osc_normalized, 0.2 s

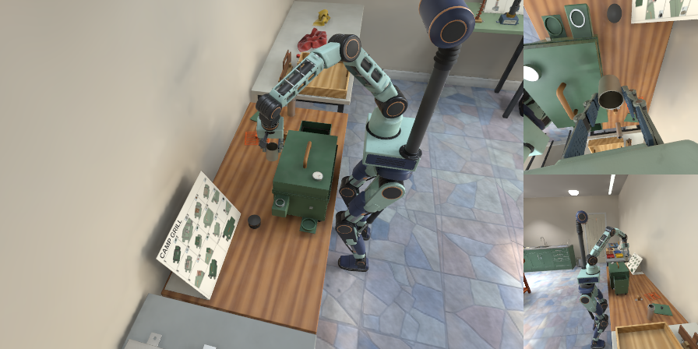R 472 286 352, 6 -31 -95, 99 17 0, 50. Base. Camera 216 1275 1304, 20 -65 -74, -97 -25 -5

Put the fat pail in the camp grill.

[-0.222, 0.239, 0.089, 0.000, 0.001, 0.040, 0.41, 0.000, 0.000, 0.000]
